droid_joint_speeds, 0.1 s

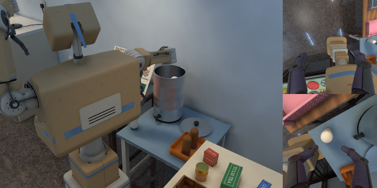R joints 13 79 -36 113 -72 -19 -136, 231 -469 192, 0 1 -100, -32 -95 -1, 63, tips 0 -40 146, 0 39 146. L joints 162 -5 -146 75 -57 82 -114, 379 155 660, 0 0 -100, 0 -100 0, 126, tips 0 75 146, 0 -74 147. Torso joints 494. Base. Camera -886 450 1145, 65 -56 -51, -65 -76 0

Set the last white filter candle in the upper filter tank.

[0.14, -0.20, -0.30, -0.31, 0.20, -0.14, -0.27, 0.50, 0.000, 0.000, 0.000, 0.000, 0.000, 0.000, 0.00, 0.02, 0.03, 0.03, -0.01, -0.03, 0.01, 0.00, 0.000, 0.000, 0.000, 0.000, 0.000, 0.000, 0.005, 0.000, 0.000, 0.00]
